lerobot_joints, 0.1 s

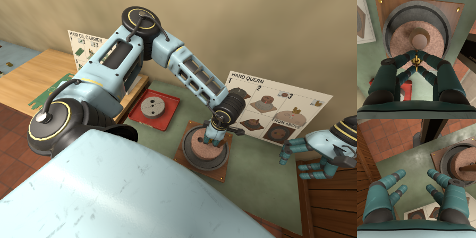R joints 101 52 -103 105 -64 98 147, 376 -206 251, -42 4 -91, 8 100 1, 41, tips 19 -29 131, 19 29 131, -19 29 131, -19 -28 131. L joints 99 26 -113 120 -92 70 -67, 343 47 153, 0 1 -100, -94 -34 -1, 0, tips 19 7 130, 19 -8 131, -19 -7 130, -19 8 130. Torso joints 741. Base. Head 37 60. Camera 107 40 645, 40 31 -86, 60 -80 0
{"right_j1.pos": 101.3, "right_j2.pos": 52.2, "right_j3.pos": -103.1, "right_j4.pos": 105.5, "right_j5.pos": -63.5, "right_j6.pos": 97.5, "right_j7.pos": 147.2, "right_grip.pos": 37, "right_thumb_x.pos": 18.6, "right_thumb_y.pos": -28.5, "right_thumb_z.pos": 130.7, "right_index_x.pos": 18.6, "right_index_y.pos": 29.0, "right_index_z.pos": 131.5, "right_middle_x.pos": -18.6, "right_middle_y.pos": 29.0, "right_middle_z.pos": 131.0, "right_ring_x.pos": -18.6, "right_ring_y.pos": -28.4, "right_ring_z.pos": 130.6, "left_j1.pos": 99.4, "left_j2.pos": 25.6, "left_j3.pos": -112.9, "left_j4.pos": 120.2, "left_j5.pos": -92.4, "left_j6.pos": 70.2, "left_j7.pos": -66.8, "left_grip.pos": 0, "left_thumb_x.pos": 18.6, "left_thumb_y.pos": 7.4, "left_thumb_z.pos": 130.4, "left_index_x.pos": 18.6, "left_index_y.pos": -7.6, "left_index_z.pos": 130.9, "left_middle_x.pos": -18.6, "left_middle_y.pos": -7.1, "left_middle_z.pos": 130.4, "left_ring_x.pos": -18.6, "left_ring_y.pos": 8.2, "left_ring_z.pos": 130.0, "t1.pos": 741.3, "forward.pos": 0.0, "left.pos": 0.0, "turn_left.pos": 0.0, "pan.pos": 37.1, "tilt.pos": 59.6}

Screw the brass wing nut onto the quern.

{"right_j1.pos": 101.3, "right_j2.pos": 52.2, "right_j3.pos": -103.1, "right_j4.pos": 105.5, "right_j5.pos": -63.5, "right_j6.pos": 97.5, "right_j7.pos": 147.2, "right_grip.pos": 37, "right_thumb_x.pos": 18.6, "right_thumb_y.pos": -28.1, "right_thumb_z.pos": 130.7, "right_index_x.pos": 18.6, "right_index_y.pos": 29.0, "right_index_z.pos": 131.5, "right_middle_x.pos": -18.6, "right_middle_y.pos": 28.9, "right_middle_z.pos": 131.0, "right_ring_x.pos": -18.6, "right_ring_y.pos": -28.7, "right_ring_z.pos": 130.6, "left_j1.pos": 99.1, "left_j2.pos": 23.7, "left_j3.pos": -113.7, "left_j4.pos": 119.4, "left_j5.pos": -93.3, "left_j6.pos": 71.0, "left_j7.pos": -65.9, "left_grip.pos": 0, "left_thumb_x.pos": 18.6, "left_thumb_y.pos": -6.9, "left_thumb_z.pos": 123.0, "left_index_x.pos": 18.6, "left_index_y.pos": 16.3, "left_index_z.pos": 117.2, "left_middle_x.pos": -18.6, "left_middle_y.pos": 14.7, "left_middle_z.pos": 118.1, "left_ring_x.pos": -18.6, "left_ring_y.pos": -13.4, "left_ring_z.pos": 117.9, "t1.pos": 741.3, "forward.pos": 0.0, "left.pos": 0.0, "turn_left.pos": 0.0, "pan.pos": 36.9, "tilt.pos": 59.6}
